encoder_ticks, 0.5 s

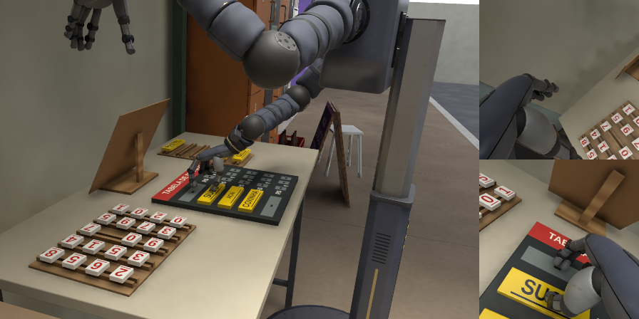R joints 36 -10 -91 74 -5 -67 92, 387 237 896, 4 24 -97, 98 18 9, 41, tips 14 19 124, 23 75 125, 7 75 125, -10 40 66, -22 39 59. L joints 2 73 37 99 76 -92 -1, 433 552 1293, 0 0 -100, -100 0 0, 96, tips 15 12 123, 21 -106 124, 4 -106 125, -13 -107 122, -28 -104 102. Torso joints 880. Base. Camera -164 1169 1344, 41 -86 -32, -89 -44 6
2454,1933,1008,2888,1987,1290,3096,41,14,19,124,23,75,125,7,75,125,-10,40,66,-22,39,59,2069,2873,2464,3179,2913,996,2034,96,15,12,123,21,-106,124,4,-106,125,-13,-107,122,-28,-104,102,880,0,0,2048

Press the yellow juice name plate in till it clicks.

2487,2025,1032,3042,2021,1223,3066,43,15,18,124,23,75,125,7,75,125,-10,40,66,-22,39,59,2071,2876,2464,3182,2914,994,2039,96,15,12,123,21,-106,124,4,-106,125,-13,-107,122,-28,-104,102,879,0,0,2048
